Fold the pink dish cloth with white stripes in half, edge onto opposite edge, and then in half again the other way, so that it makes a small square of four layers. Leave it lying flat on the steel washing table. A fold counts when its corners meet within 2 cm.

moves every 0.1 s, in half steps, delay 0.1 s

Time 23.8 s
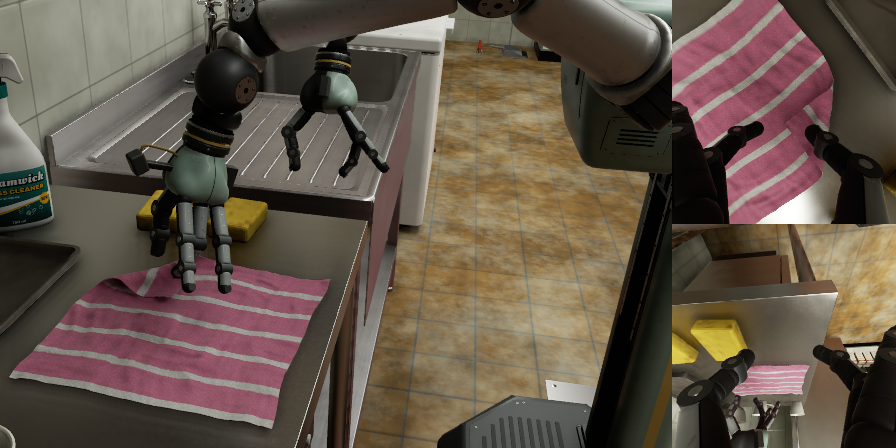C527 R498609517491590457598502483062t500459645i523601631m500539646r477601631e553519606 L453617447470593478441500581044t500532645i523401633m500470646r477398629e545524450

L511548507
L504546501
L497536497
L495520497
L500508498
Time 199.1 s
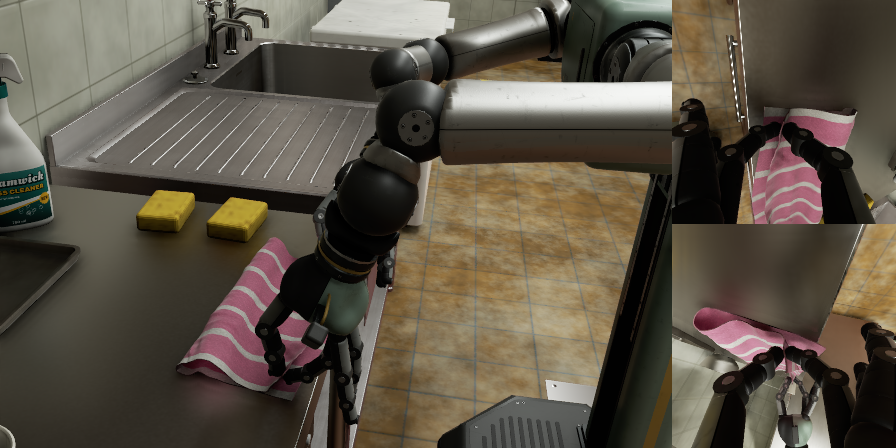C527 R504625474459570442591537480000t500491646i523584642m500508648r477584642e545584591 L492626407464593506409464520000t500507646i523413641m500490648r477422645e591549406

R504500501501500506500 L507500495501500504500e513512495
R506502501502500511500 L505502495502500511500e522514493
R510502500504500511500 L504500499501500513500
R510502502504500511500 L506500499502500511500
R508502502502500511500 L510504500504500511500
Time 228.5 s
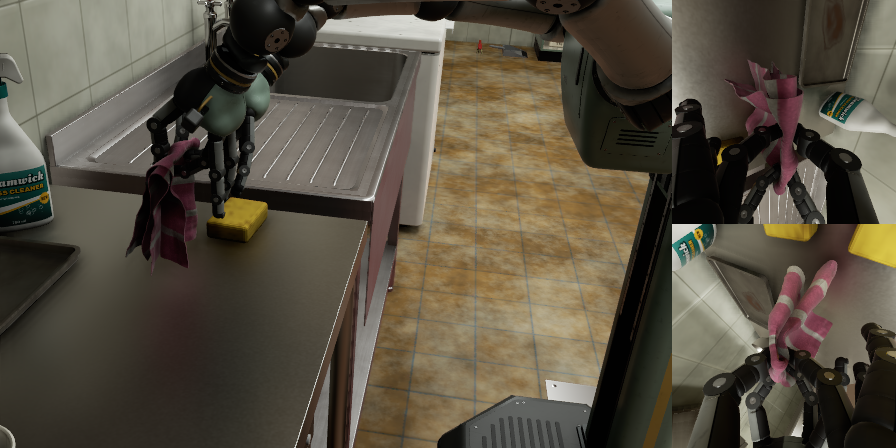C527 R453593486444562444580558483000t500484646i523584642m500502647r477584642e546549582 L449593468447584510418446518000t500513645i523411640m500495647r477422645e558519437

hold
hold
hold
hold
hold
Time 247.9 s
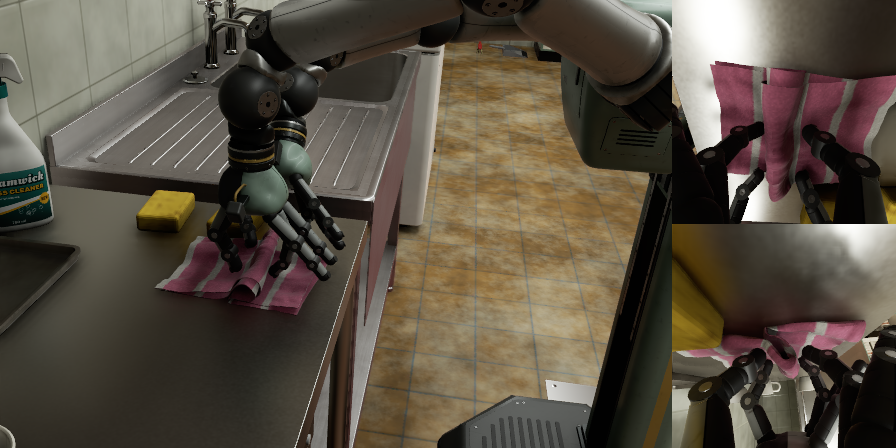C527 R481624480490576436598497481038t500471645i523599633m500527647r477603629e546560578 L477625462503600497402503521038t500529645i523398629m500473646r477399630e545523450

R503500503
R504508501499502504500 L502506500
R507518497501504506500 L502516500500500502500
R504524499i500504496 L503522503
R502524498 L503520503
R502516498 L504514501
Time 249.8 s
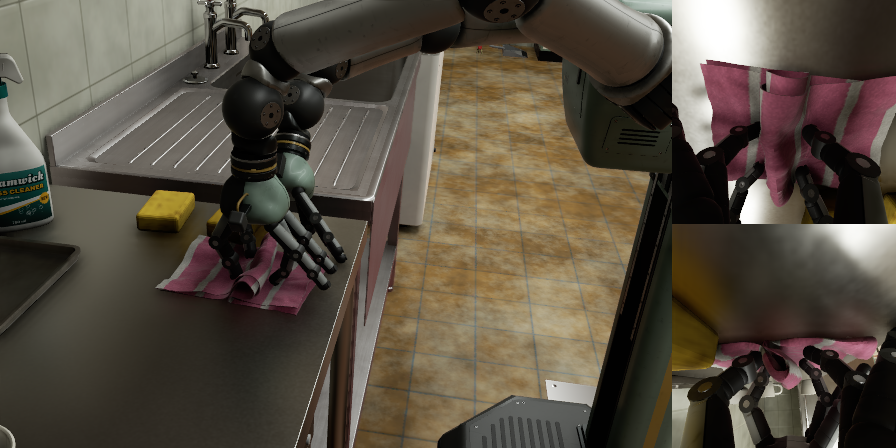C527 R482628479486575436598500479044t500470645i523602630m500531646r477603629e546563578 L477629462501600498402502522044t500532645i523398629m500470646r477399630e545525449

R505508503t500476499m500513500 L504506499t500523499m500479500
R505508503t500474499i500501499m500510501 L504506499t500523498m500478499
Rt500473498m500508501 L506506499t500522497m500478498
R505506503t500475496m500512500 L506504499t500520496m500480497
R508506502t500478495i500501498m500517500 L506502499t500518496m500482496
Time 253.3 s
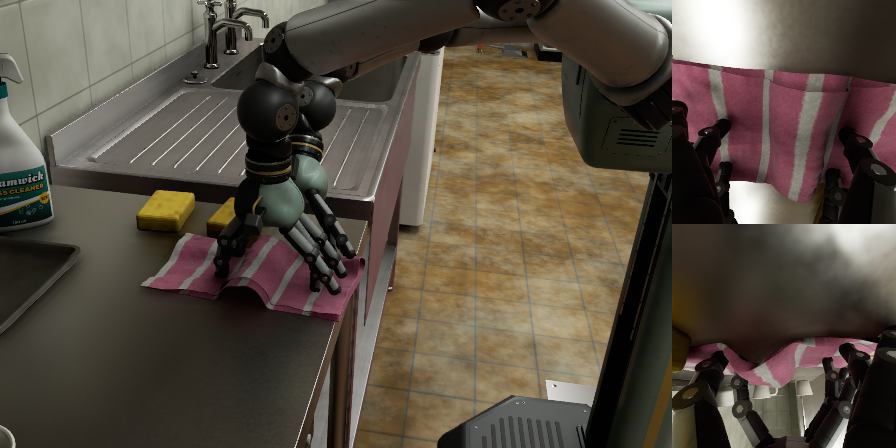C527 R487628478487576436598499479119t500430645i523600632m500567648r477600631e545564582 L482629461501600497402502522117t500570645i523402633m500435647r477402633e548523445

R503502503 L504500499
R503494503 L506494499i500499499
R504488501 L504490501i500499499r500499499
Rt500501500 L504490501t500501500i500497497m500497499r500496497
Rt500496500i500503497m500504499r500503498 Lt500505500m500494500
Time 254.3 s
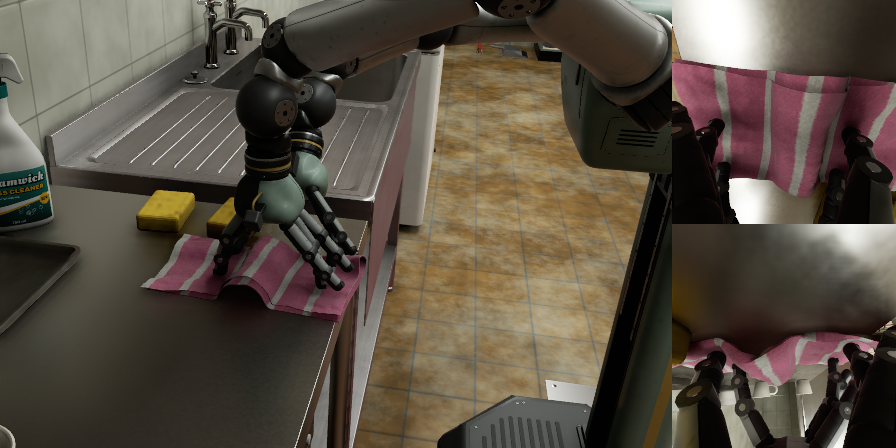C527 R487626477487576436598499479124t500428645i523600632m500571647r477601631e545562583 L483627460503600497402503522125t500572645i523401632m500429647r477397629e548522446

R499484506t500512500m500490500 L497484503t500489500m500510500
R497492505t500509500m500489500 L495492503t500491499m500510499
R495496505t500507500m500489500 L495498505t500493499m500510499
R493498505t500505500m500489500 L495500503t500494500m500510500
R495498505t500505500m500489500 L495498503t500494500m500511500
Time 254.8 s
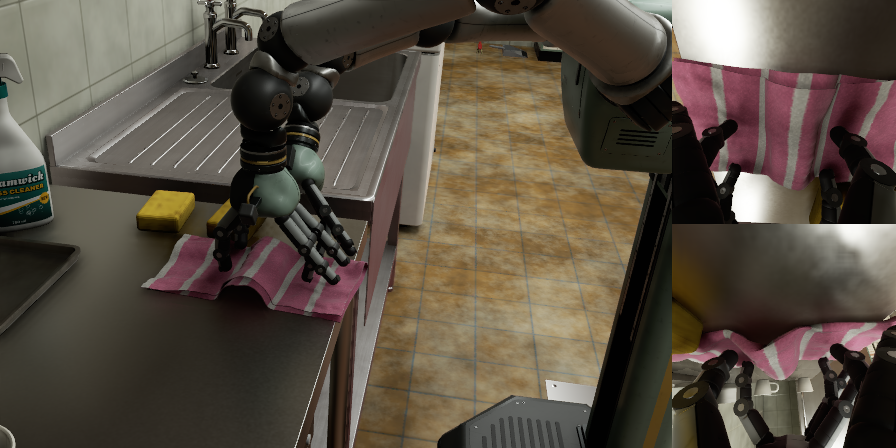C527 R485625478487576436598499479095t500441646i523600632m500554647r477601631e545561582 L481626461503600497402503522096t500559645i523401632m500445646r477397629e547522447

R497498505t500506499m500489500 L495498503t500494500m500511500
R497498505t500507499m500496500 L495498505t500493500m500510500
R495498505t500508499m500496500 L495498505t500492500m500505500
R495498505t500508500m500496500 L495498503t500491500m500503500
R497498505t500499500m500498500 L495498503t500494500m500501500
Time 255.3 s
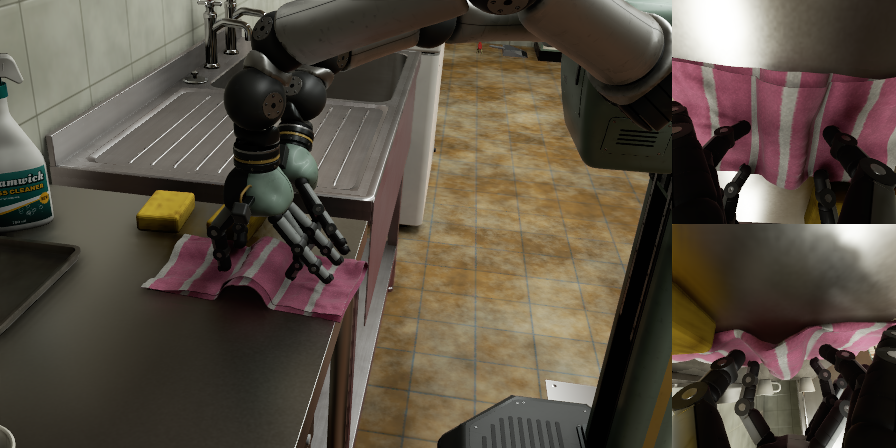C527 R483625479487576436598499479078t500449645i523600632m500545647r477601631e545561581 L479626461503600497402503522077t500551645i523401632m500457647r477397629e546522449

R497498505498500502500t500507500i500501499m500483498r500500499 L495498503t500494500i500498498m500516498r500502502
R494498507t500499500i500503497m500499500r500502498 L495496505t500502500i500497497m500501500r500501500
R496498507t500503500i500503497r500502498 L495498505t500500499
R499498504t500503500 L497498503t500501500i500496496m500500501
Rt500504500i500504496r500504496 Lt500496500i500497498m500497500r500496496
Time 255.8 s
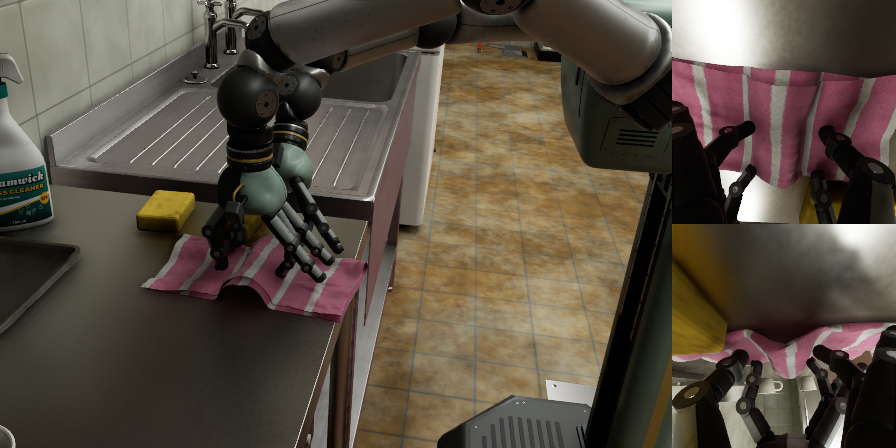C527 R480625480487575435598499479070t500453645i523599632m500541647r477600632e545561580 L476626462503600497402503522069t500547645i523402633m500460647r477401633e545523451

R502498502 L502498500r500496496
Lt500497500i500496496r500496496
Rr500503498 Lm500498500
R505498503 Li500498498
R508500502r500503497 L504502501
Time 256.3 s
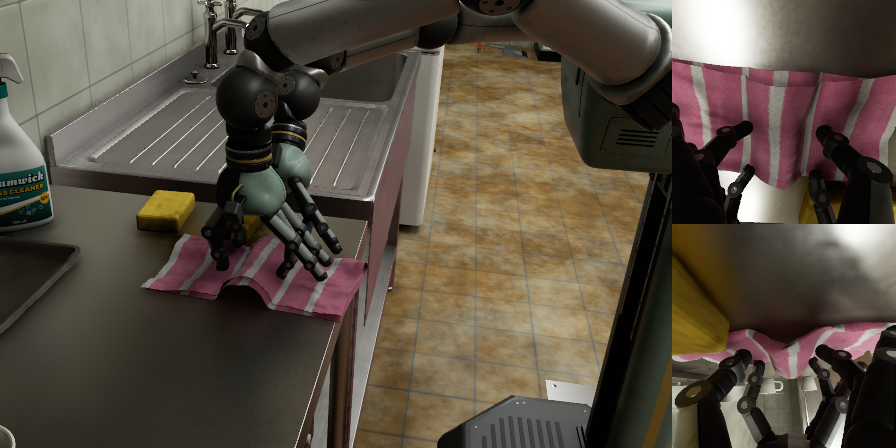C527 R480625480487575435598499479068t500456645i523599632m500542647r477601630e545561580 L476626462503600497402503522068t500544645i523398629m500459647r477402633e545523451

R512506501r500501499 L508508500r500496496
R513512499 L508514500
R508516500 L506516501
R506514499 L503514503r500494494
R502508498 L504510501
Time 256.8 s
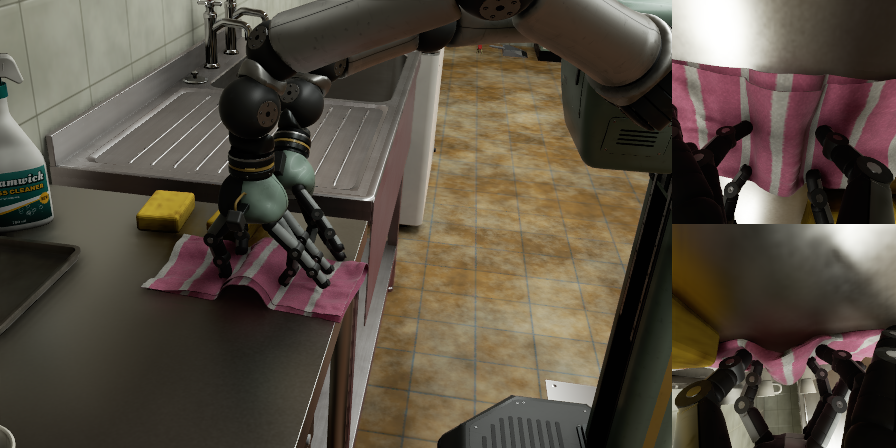C527 R482628479487575435598499479068t500456645i523600632m500542647r477602629e545563580 L477629462502600497402502522067t500544645i523397629m500458647r477402633e545524450

R502506498i500505495
R502506498i500506495 L504506501500500498500r500496496
R502506498t500501500
Ri500503497
Ri500499500 Lm500499500
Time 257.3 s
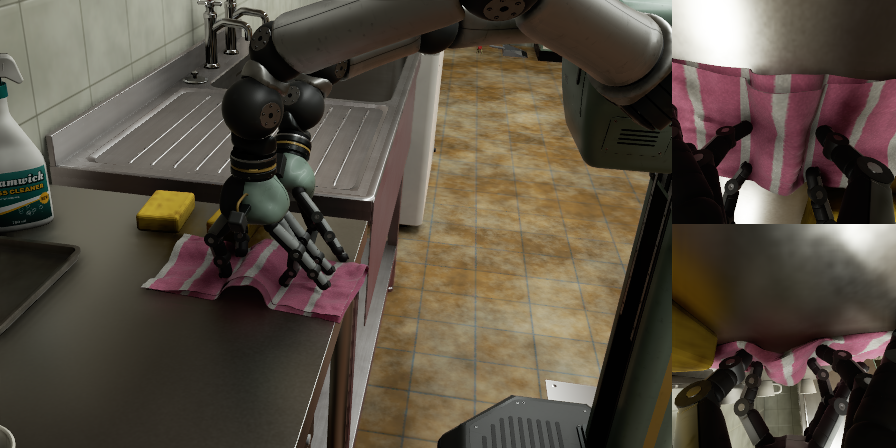C527 R481628479486575435598500479068t500456645i523604628m500542647r477602629e546564579 L477629462501600498402502521068t500544645i523397629m500458646r477401633e545524449

hold
Ri500499501 Lr500496496
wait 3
Rt500502500m500498500 Lt500498500m500502500
Rt500505500m500495500 Lt500495500m500505500
R504506499
Rm500495500 Lt500495500m500505500
R504506501502500498500t500505500m500495500 L504506501t500495500m500505500
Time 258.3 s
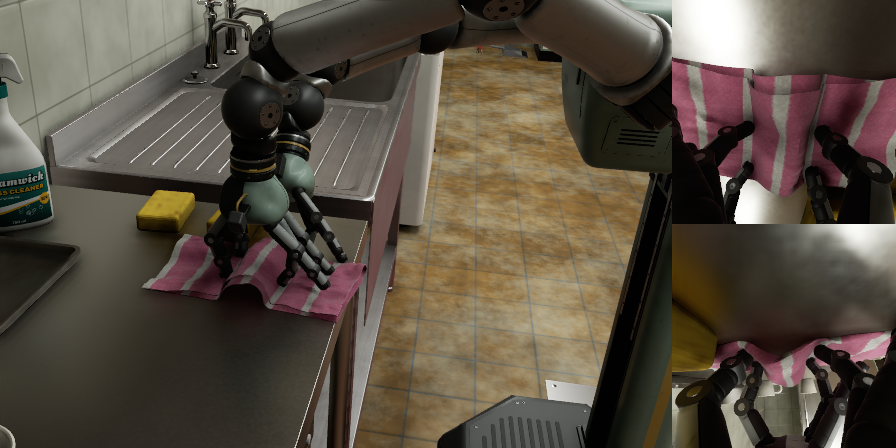C527 R481628479486575435598500479063t500458645i523603629m500539647r477602629e546564579 L477629462501600498402502522062t500542645i523397629m500462646r477402633e545524449

Rm500495500 Lt500495500m500505500
R506508501t500505500m500495500 Lm500505500
Rt500505500m500495500 Lt500495500m500505500
R504508501m500495500 Lm500505500
Rt500505500m500495500 Lt500495500m500505500
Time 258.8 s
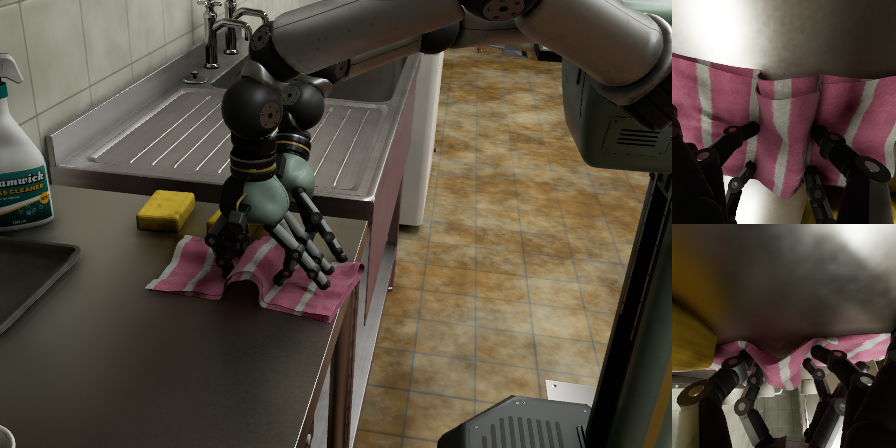C527 R481628479486575436598500479058t500460645i523603629m500536647r477602629e546563578 L477629462501600498402502522053t500538644i523397629m500468646r477402633e545524449

R506508499t500505500m500495500
Rm500495500 Lt500495501m500504501
Rt500505500m500495500 Lm500504501
R506508501500500498500t500505500m500495500 Lt500496500m500504500
Rt500505500m500495500 Lt500495500m500505500
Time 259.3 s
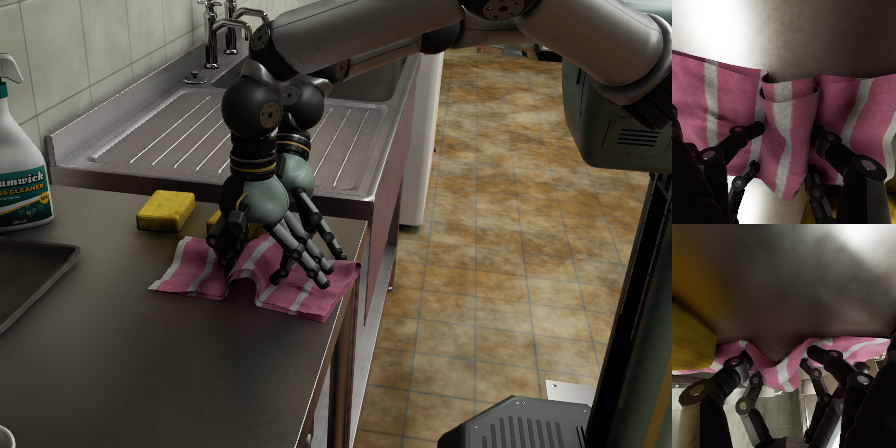C527 R481628478486575436598501479052t500461645i523603629m500531647r477602629e546564578 L477629462501600498402502522044t500535645i523397629m500473647r477402633e545524449

Rt500505500m500495500 Lt500495500m500505500
R506510499500500498500t500505500m500495500 Lm500505500
Rt500505500m500495500 Lt500495500m500505500
R506508501t500505500m500495500 Lm500505500
Rt500505500m500495500 Lt500495500m500505500
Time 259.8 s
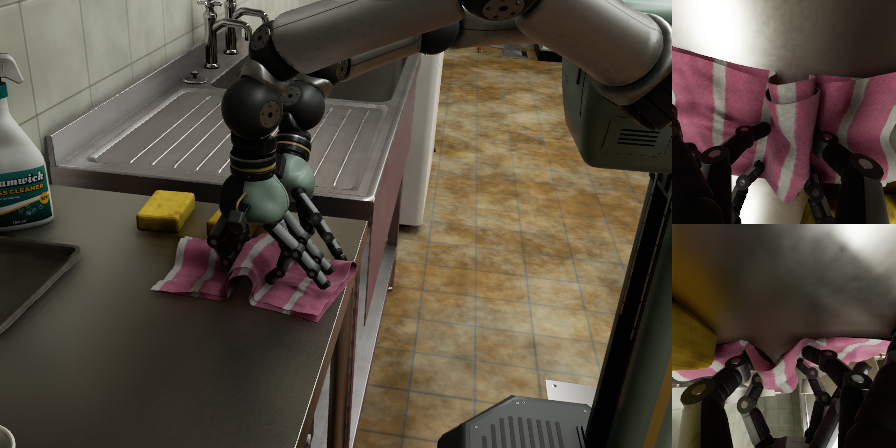C527 R481628478485575435598501478044t500463645i523603629m500525647r477602629e546564578 L477629462501600498402502522033t500531645i523397629m500480646r477402633e545524449

Rt500505500m500495500 Lm500504500
R506510499t500505500m500495500 L504506499t500496500m500504500
Rm500495500 Lt500496500m500504500
R508508500t500506500m500495500 Lm500504500
Rm500495500 Lt500496500m500504500
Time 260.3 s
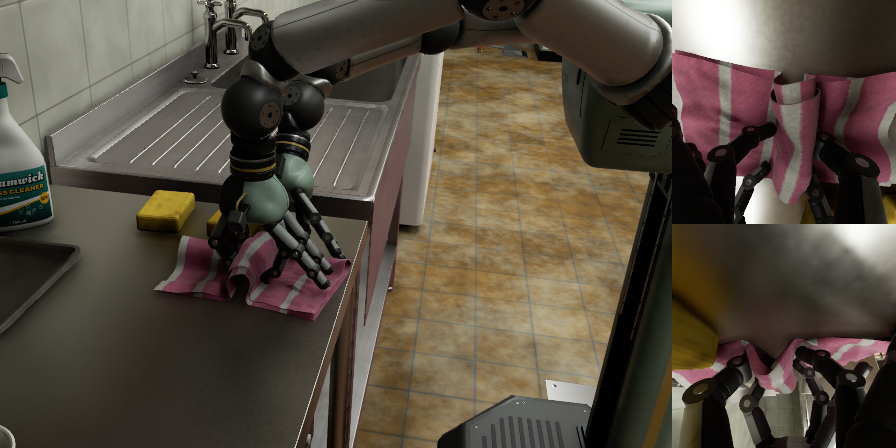C527 R481628478485575436598501478037t500464645i523603629m500519646r477602629e546564578 L477629462501600498402502522024t500527644i523397629m500485646r477402633e545524449

R508510502m500496500 Lm500504501
Rt500506499m500495500 Lt500497501m500504501
Rm500496500 Lt500497500m500504500
R508510500m500496500 Lt500496501m500505500
Rt500505500m500496500 Lm500505500
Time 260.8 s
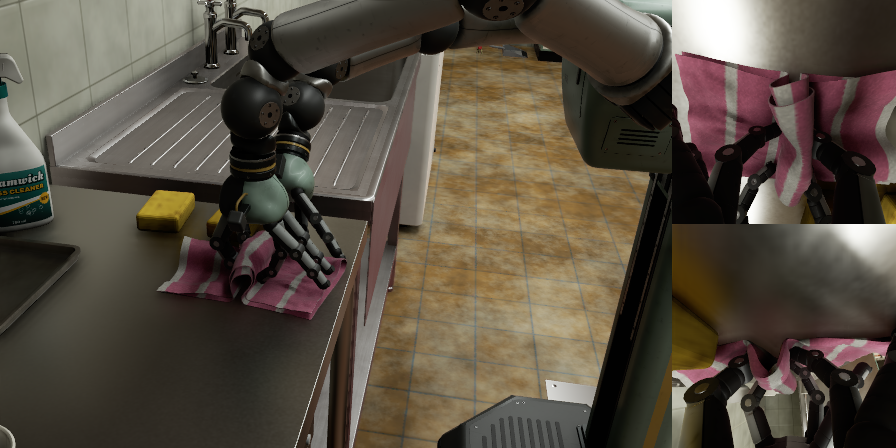C527 R481628478485575435598501478027t500467645i523603629m500512646r477602629e546564578 L477629462501600498402502522014t500523644i523397629m500492646r477402633e545524449

Rm500496500 Lt500496500m500505500
Rt500505500m500496500 Lt500496500m500505500
Rm500496500 Lt500496500m500505500
Rt500505500m500496500
Rm500496500 Lt500497501
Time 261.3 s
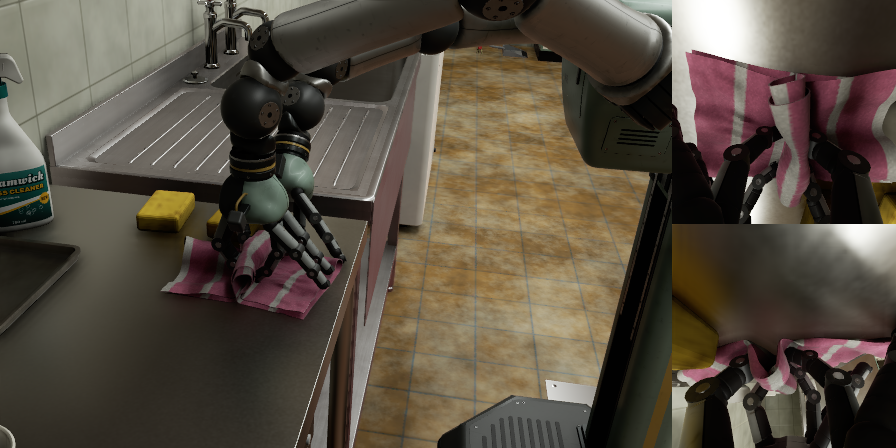C527 R481628478485575435598501478021t500468645i523603629m500507646r477602629e546564578 L477629462502600498402502522002t500518644i523397629m500498647r477402633e545524449

Rt500506500m500496500 Lt500496501
Rm500496500 Lt500501500
Rm500495500 Lt500496498i500502502m500508496r500497497
Rt500506499 Lt500492497i500506505m500515493r500499500
Lt500489496m500517491r500503503
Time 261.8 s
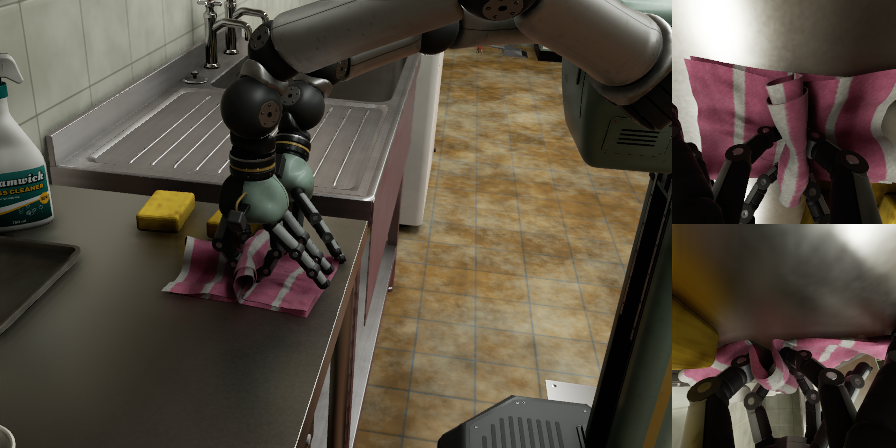C527 R481628478485575435598501478015t500469645i523603629m500502647r477602629e546564578 L477629462502600498402502522001t500518644i523398630m500499646r477402633e545524449

R508510502 Li500506505m500517491r500505504
Li500506505r500506505
Rt500505500 Li500507505r500506505
R508510500t500505500 Li500507505
Li500507504
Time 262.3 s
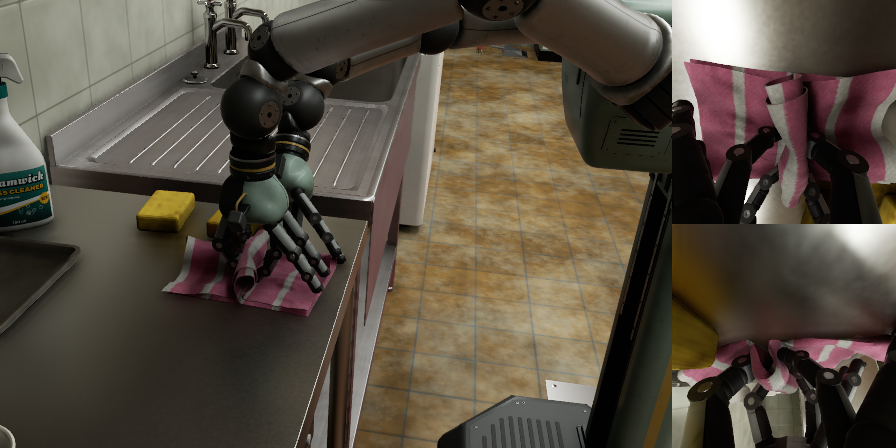C527 R481628478485575435598501478012t500470645i523603629m500500646r477602629e546564578 L477629462502600498402502522000t500518644i523409638m500499646r477410639e545524450

Rt500506500 Li500507504
Li500507504
Li500507504r500499499
Rt500507499 Li500506503
R510510502
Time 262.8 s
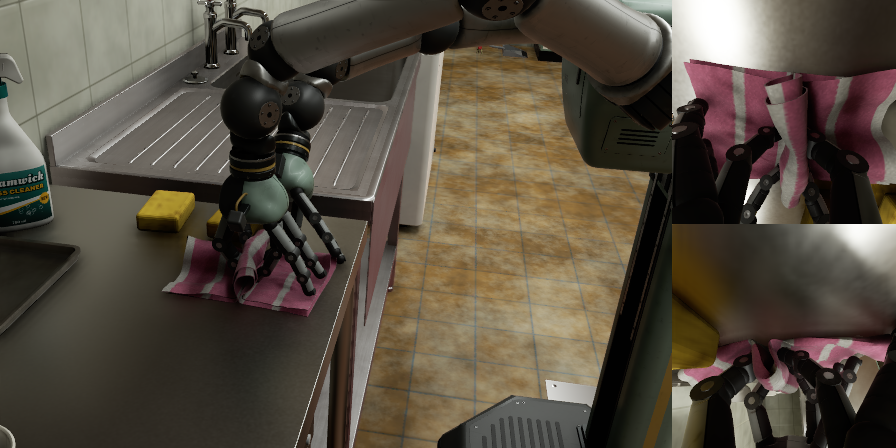C527 R481628478485575435598501478010t500472646i523603629m500500646r477602629e546564578 L477629462502600498402502522000t500518644i523419644m500499646r477414642e545524450

hold
R508510502t500506499 Li500502501
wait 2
R508508500t500506500 L504502499
R508506500 L504500499
R508504500 L502500500
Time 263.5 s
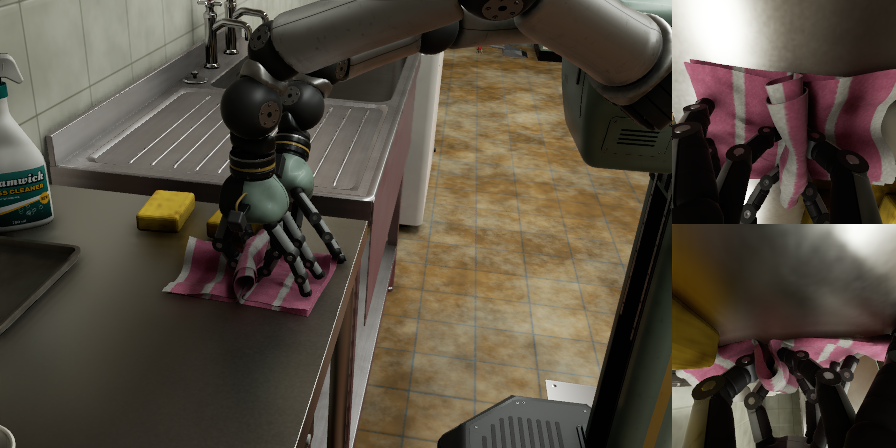C527 R481628478485575436598501478007t500475645i523603629m500500646r477602629e546564578 L477629462502600498402502522000t500518644i523422645m500500646r477415643e545524449

R510504500t500506499
Rt500507499 L502498500
R508502502
Rt500506500
Rt500506500
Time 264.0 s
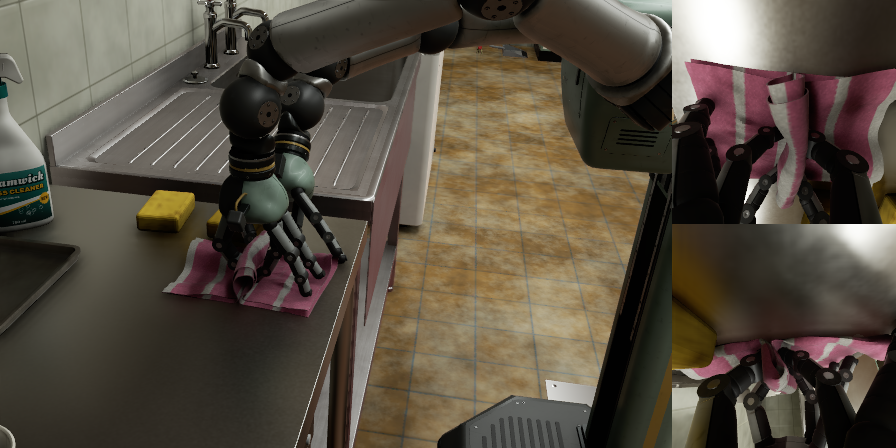C527 R481628478486575436598500478002t500480645i523603629m500500647r477602629e546563578 L477628462502600498402503522000t500518644i523422645m500499646r477415643e545524450

L503496503
R506502501t500507499
R506500501t500507499 L502496500
R506498501t500507499 L502496500
Rt500504498m500496498
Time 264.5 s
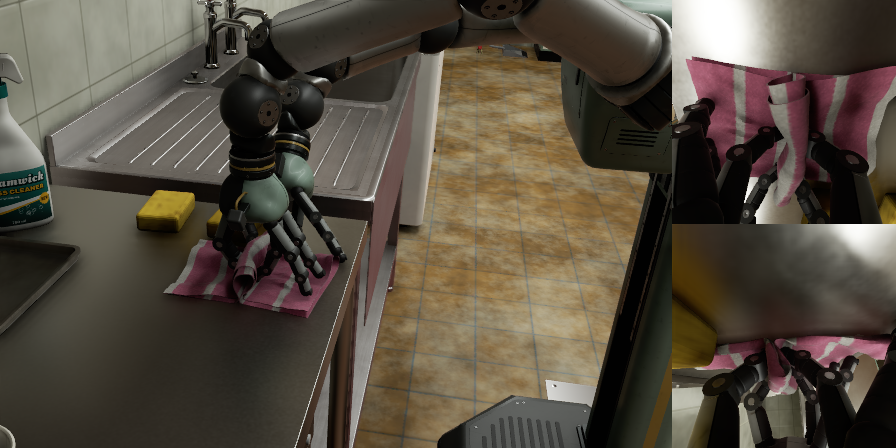C527 R481628478486575436598500478001t500483646i523603629m500503647r477602629e546563578 L477628462502600498402503522000t500518644i523422645m500500646r477415643e545524450

Rt500508497i500497503m500489495r500497502 L503496503
Rt500510496i500494505m500485493r500494505
Rt500507497i500494505m500490495r500494505
Ri500494505r500494505
R505496503i500494505r500494505
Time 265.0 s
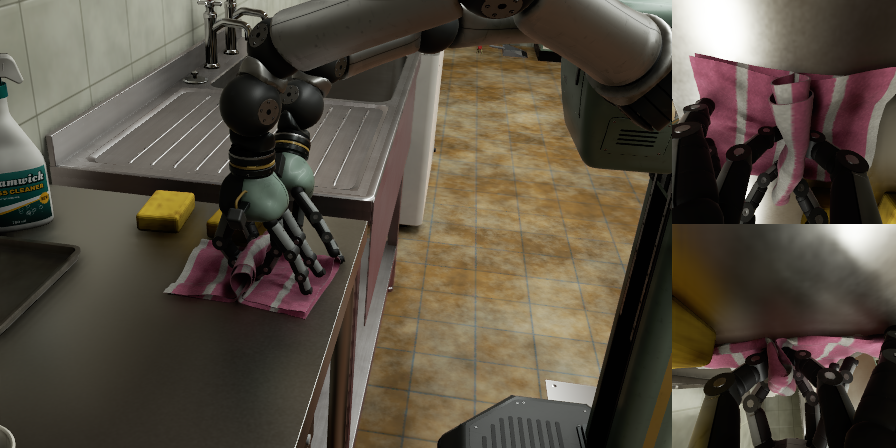C527 R481628478486575436598500479001t500484646i523598633m500502647r477597634e546563578 L477628462502600498402503522000t500518644i523422645m500500646r477415643e545523450

R503492503i500494505m500490496r500493505 L502492500
R503486503 L502484500
R504480501i500498501r500497502 L502480502
R503480503r500497502 L503480503
R503484503 L504484501
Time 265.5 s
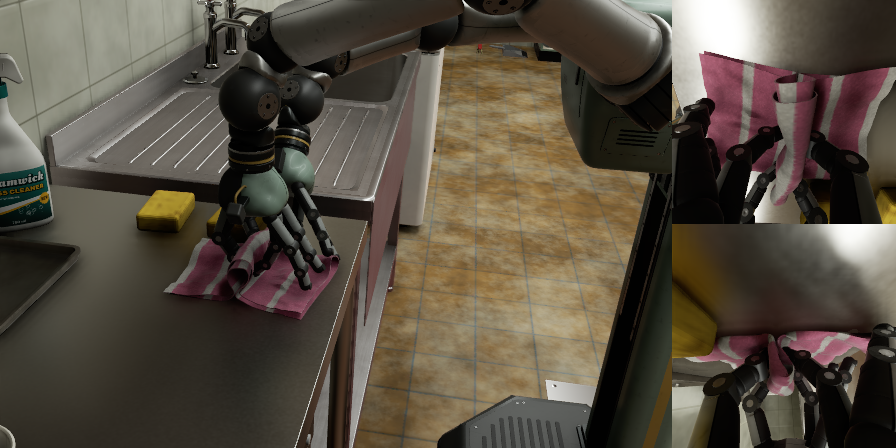C527 R481625478486575436598500479001t500483646i523591639m500502647r477590639e546561578 L477625462502600498402503522000t500518644i523422645m500500646r477415643e546522450

R503490503i500502498 L504490501
hold
hold
R503494503 L502494502
R501480504501500504500 L502480502501500504500
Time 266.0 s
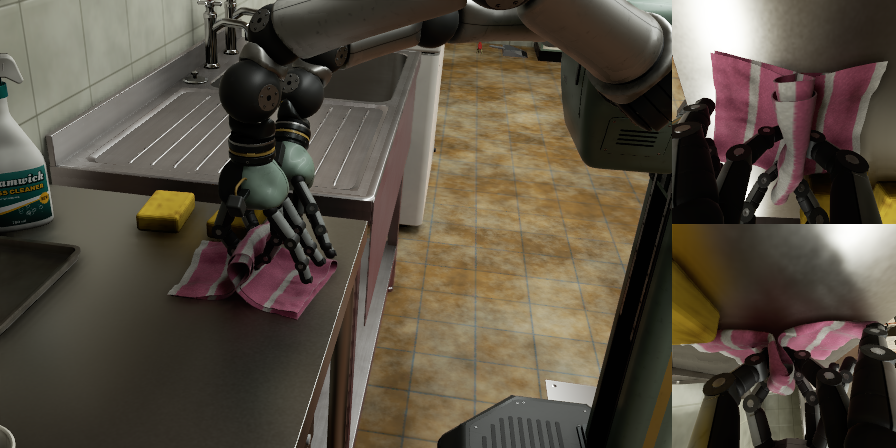C527 R481623478486575436598500479001t500483646i523587641m500502647r477588641e546561578 L477623462502600498402503521000t500518644i523422645m500500646r477415643e546521450

R497462505501500506500 L500462502502500511500
R493444505502500511500 L496442501503498515500
R487432505505500515500 L491430502504498519500
R475432509505500522500 L482430506506500526500
R469438511506498528500 L471436510508500530500
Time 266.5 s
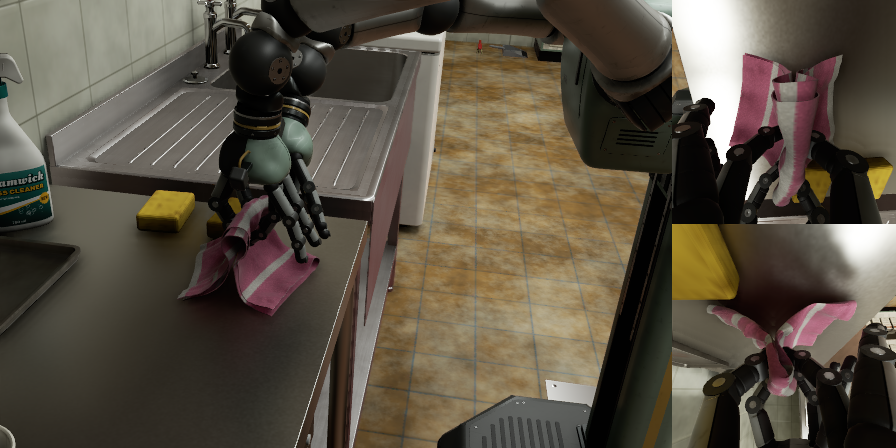C527 R478610479479575438597510479001t500483646i523587641m500502647r477588641e546552580 L474610462489599500403489521000t500518644i523422645m500500646r477415643e555515443

R464448512505498532500 L467448509506500530500
R465460511503500531500 L467460511506500530500
R465476511506500530500 L465474511508500530500e519520463
R467490511506500530500 L467488509508500530500
R467496509506500530500 L469496509508500530500
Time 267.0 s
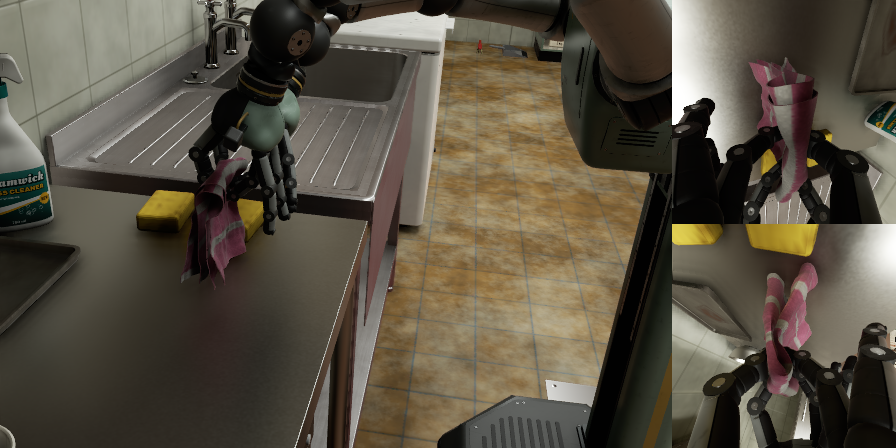C527 R467600481458569441590538481001t500483646i523587641m500502647r477588641e546547583 L464600465462592506410461519000t500518645i523422645m500500646r477415643e562517434

R471498510504500526500 L471494510506500528500
R482498508502500519500 L480494508504500519500
R488498508501500513500 L488496506501500513500
R495498505501500506500 L497498503501500506500
R502498502 L502498502502500502500
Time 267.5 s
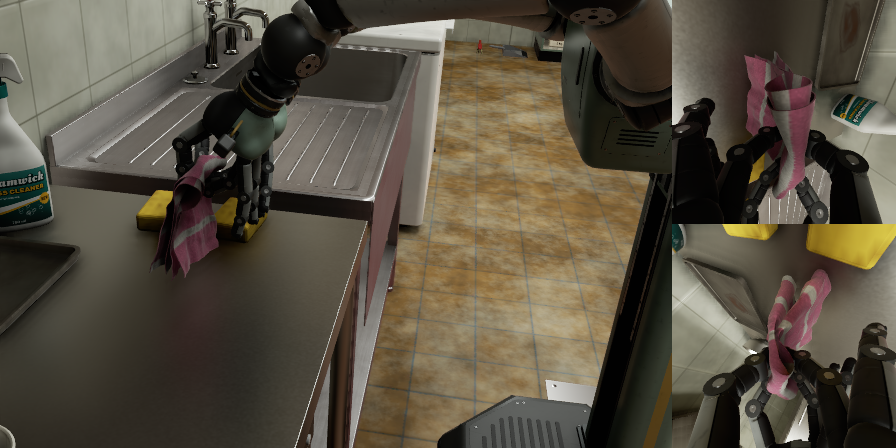C527 R460599483446562443582555483001t500483646i523587641m500502647r477588641e545548584 L457599466445583509419444517000t500518645i523422645m500500646r477415643e564521430

hold
hold
hold
hold
hold
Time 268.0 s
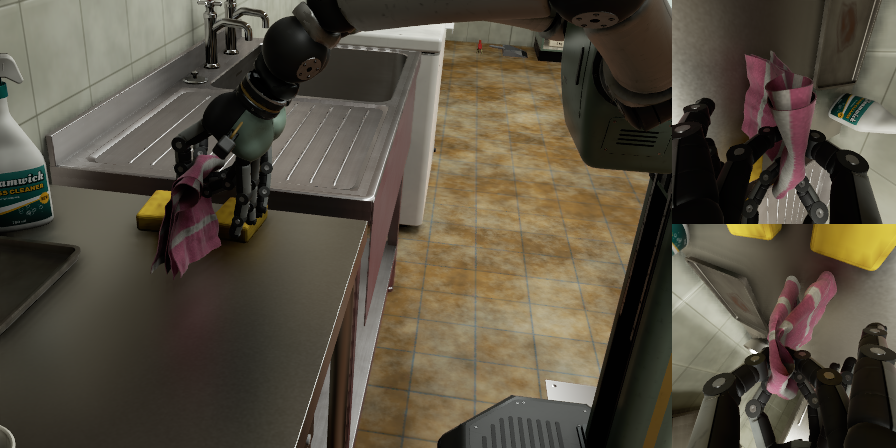C527 R460599483446562443582555483001t500483646i523587641m500502647r477588641e545548584 L457599466445583510419444517000t500518645i523422645m500500646r477415643e564521429

hold
hold
hold
hold
hold
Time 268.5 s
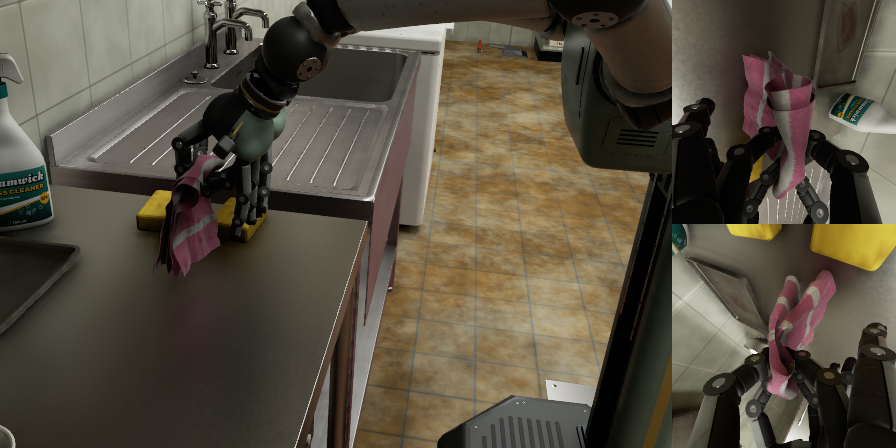C527 R460599483446562443582555483001t500483646i523587641m500502647r477588641e545548584 L457599466445583510419444517000t500518645i523422645m500500646r477415643e565521429

hold
hold
hold
hold
hold
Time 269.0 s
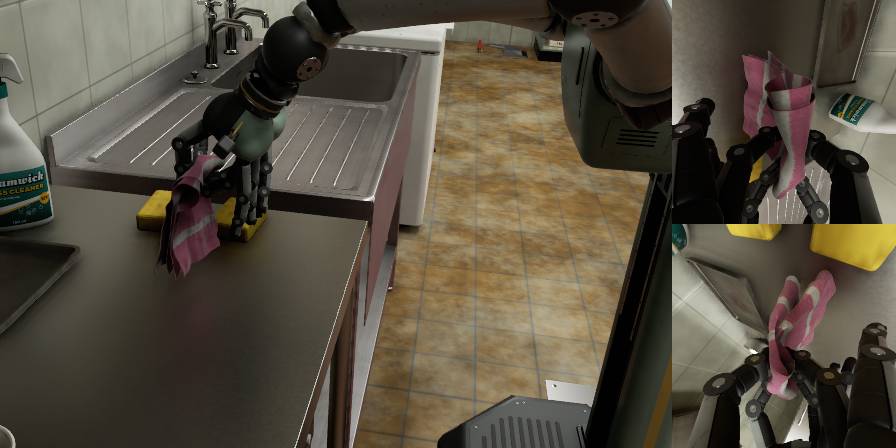C527 R460599483446562443582555483001t500483646i523587641m500502647r477588641e545548584 L457599466445583510419444517000t500518645i523422645m500500646r477415643e565521429

hold
R512510501 L510510500
R521524499 L519524496498500500500
R532526495499500496500 L532526493499500496500
R543524493498500491500 L543524493498500491500
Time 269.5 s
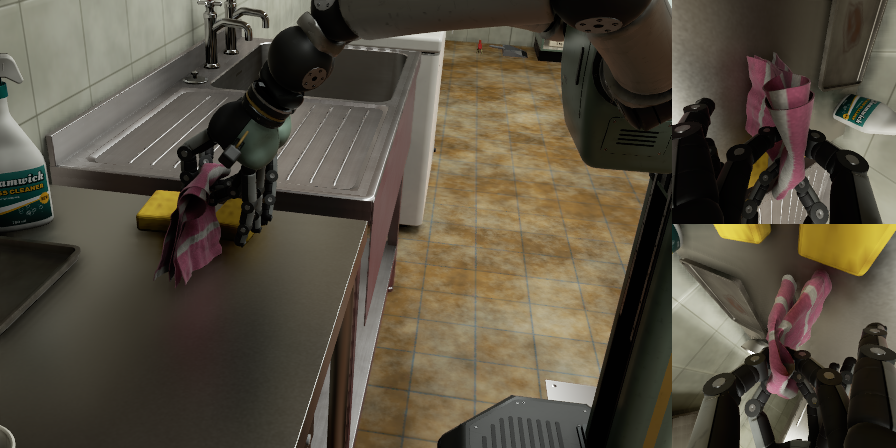C527 R462603482446562443582555483001t500483646i523587641m500502647r477588641e545549585 L460603465445583509419445518000t500518645i523422645m500500646r477415643e565522428

R547522492497500485500 L545522492495500485500
R546522494495500476500 L544524494495500476500
R542524495494500472500 L540522495494500472500
R538522496496500474500 L534522493494500474500
R530516496497500479500 L528518496495500478500
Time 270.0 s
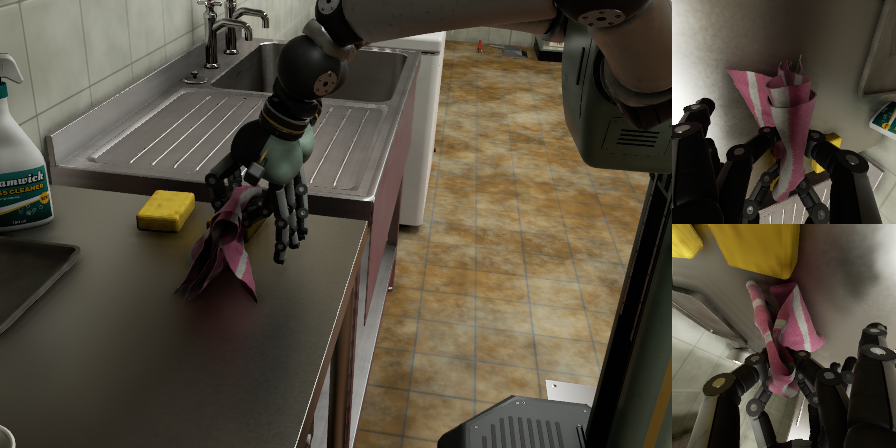C527 R475611480461570441592535481001t500483646i523587641m500502647r477588641e544553587 L472611463464593506409464520000t500518645i523422645m500500646r477415643e564520430

R521510497497500485500 L521510497497500485500
R515504499 L513502499498500491500
R508500500500500498500
L503498503
hold
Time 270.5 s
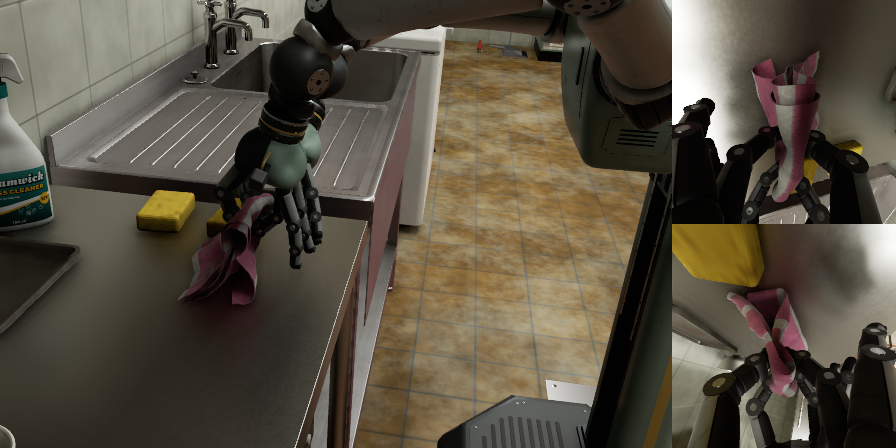C527 R478613479466572440594528480001t500483646i523587641m500502647r477588641e544554586 L475612462472596504406471520000t500518645i523422645m500500646r477415643e562519433

hold
hold
R493480503501500504500 L494480501501500506500
R485462501502500509500 L486462499502500511500e508502494
R480448500504500511500 L480448500503500513500
R473446500503500515500 L475444501503500515500
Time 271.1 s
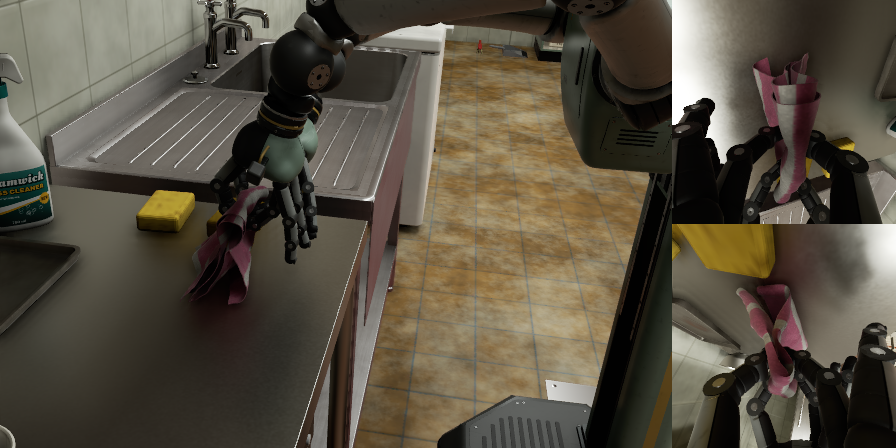C527 R475608479463571441593532481001t500483646i523587641m500502647r477588641e545550584 L472607462467594505408467520000t500518645i523422645m500500646r477415643e565518431

R464452504504500519500 L467452503504500517500
R457464509505500522500 L457464509504500519500
R448476513505502524500 L448476513505500524500
R441486515504502526500 L444486514506500528500
R444500514506500528500 L446498514506500530500
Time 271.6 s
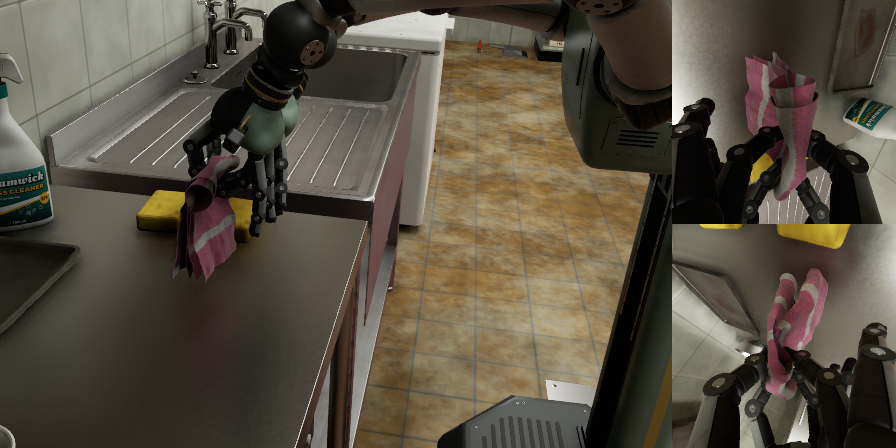C527 R462598480449565444585550482001t500483646i523587641m500502647r477588641e547547580 L460598463450586509416449518000t500518645i523422645m500500646r477415643e565519430

R450508513506500528500 L450506513506500528500
R462510512505500524500t500508497m500490495 L460510512505500522500
R475508511503500515500 L474506508505500515500
R490502508500500508500 L490500506502500509500
L502498502501500504500
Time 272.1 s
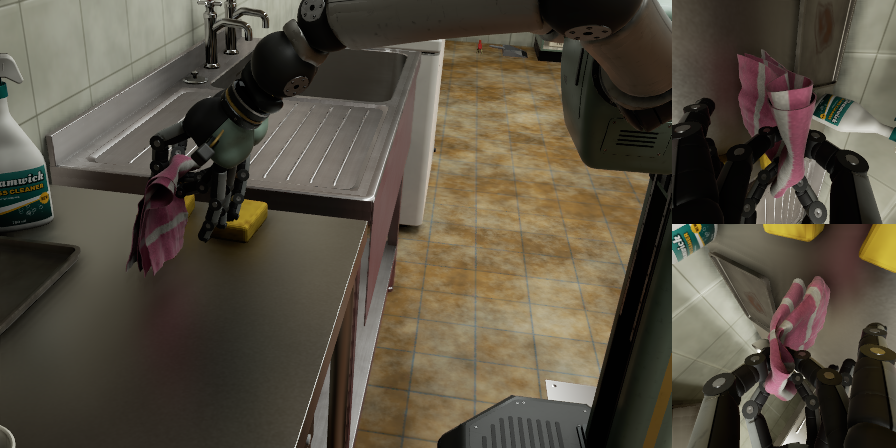C527 R451600482438557447574566485001t500483646i523587641m500502647r477588641e547551578 L448599466435575512427434516000t500518645i523422645m500500646r477415643e563524429

hold
hold
L502498502
hold
hold
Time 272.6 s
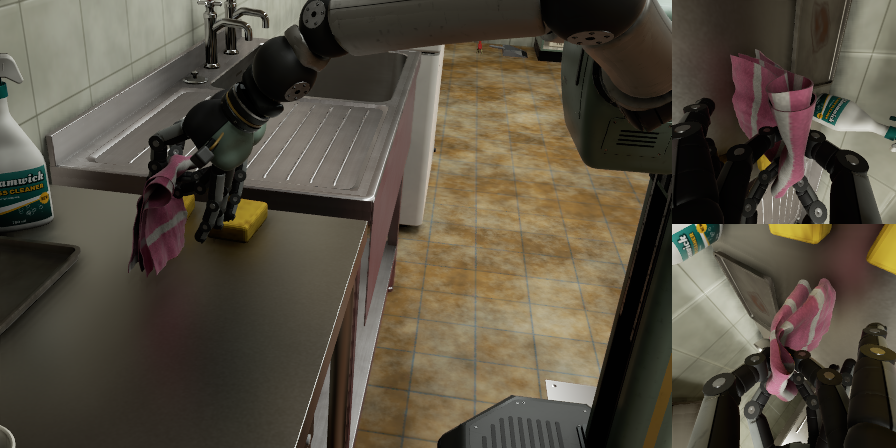C527 R450600483437556446573567485001t500483646i523587641m500502647r477588641e547551579 L448600466433574513428432515000t500518645i523422645m500500646r477415643e563525428

hold
hold
hold
hold
hold
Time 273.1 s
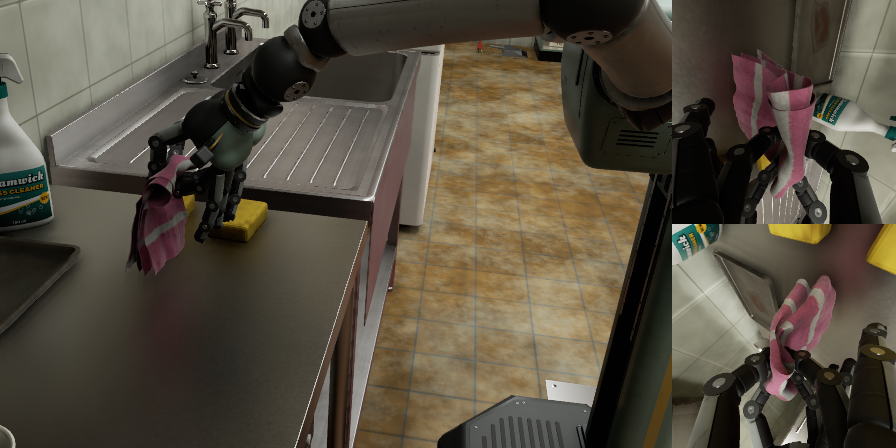C527 R450600483437556446573567485001t500483646i523587641m500502647r477588641e547551579 L448600466433574513428432515000t500518645i523422645m500500646r477415643e563525428

hold
hold
hold
hold
hold
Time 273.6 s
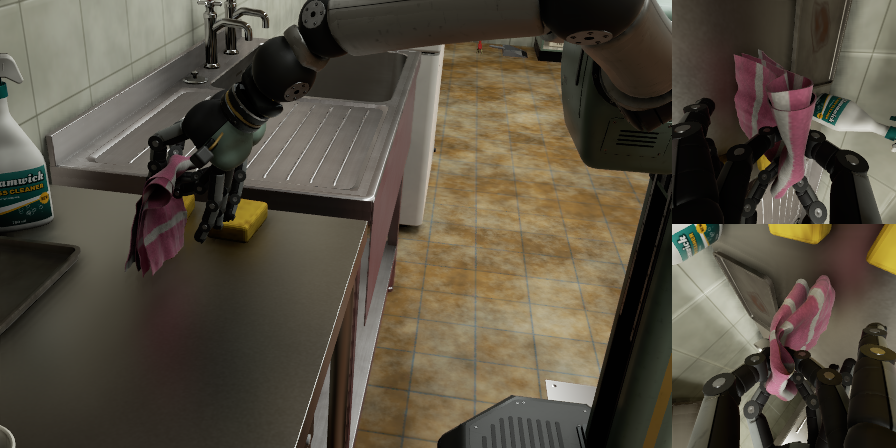C527 R450600483437556446573567485001t500483646i523587641m500502647r477588641e547551579 L448600466433574513428432515000t500518645i523422645m500500646r477415643e563525428

hold
hold
hold
hold
hold
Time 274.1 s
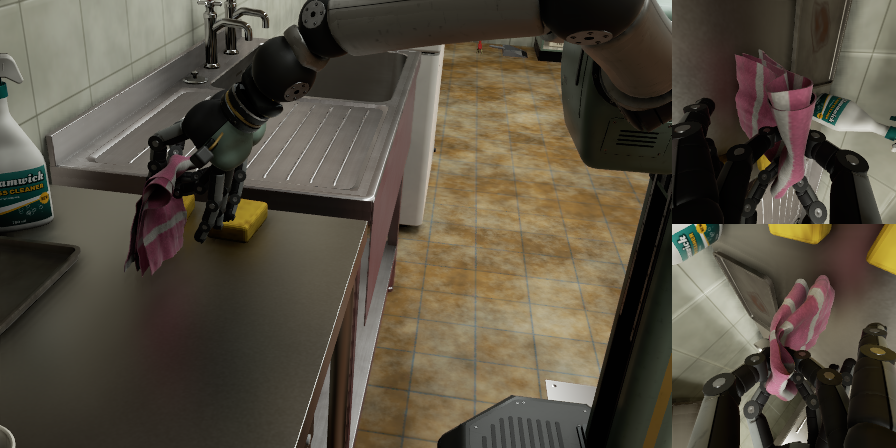C527 R450600483437556446573567485001t500483646i523587641m500502647r477588641e547551579 L448600466433574513428432515000t500518645i523422645m500500646r477415643e563525428

hold
hold
R516510500499500496500 L515510499499500496500
R530524496498500491500 L528522496498500491500
R540528495497500485500e500504500 L539528492497500487500e501506496
R546526494496500481500 L545526492496500483500e500502498
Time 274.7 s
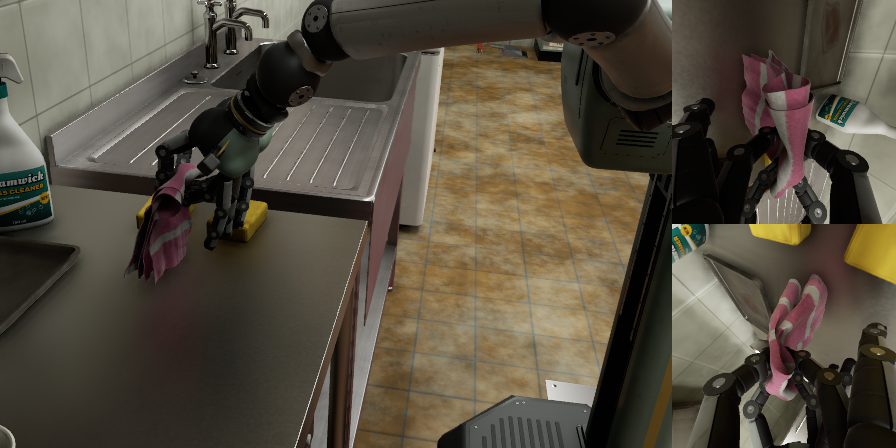C527 R455604482441560446577562484001t500483646i523587641m500502647r477588641e546551580 L452604465438578511424437516000t500518645i523422645m500500646r477415643e564525427

R549522493495500478500 L549524493495500478500e497494505
R551522493495500476500 L549522491493500476500e493490511
R553522491495500476500 L551520491494500474500
R553522491495500476500 L549520493493500476500
R551520491495500476500 L549522491495500478500
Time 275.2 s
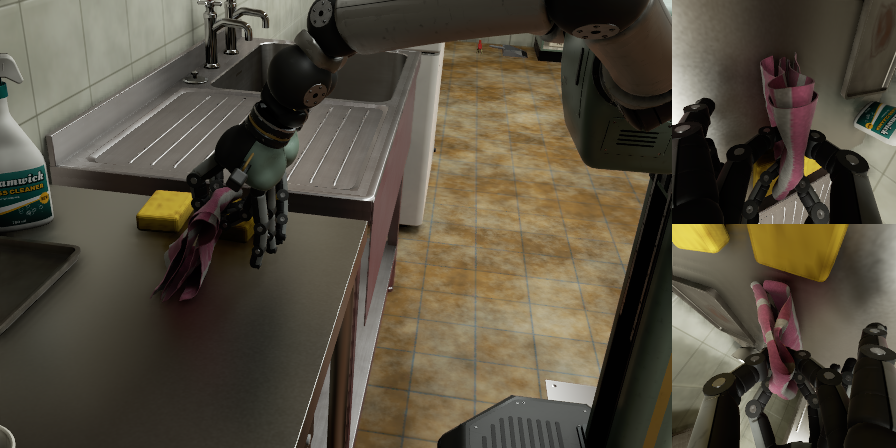C527 R469611479455568443588543481001t500483646i523587641m500502647r477588641e545552582 L466611462456590507412456519000t500518645i523422645m500500646r477415643e564523429

R551520493495500478500 L549522491495500478500
R551522491495500478500 L549522491495500478500
R549522493496500481500 L549522493495500478500
R551522491496500483500 L551522491496500481500
R553522491496500483500 L551520491498500483500
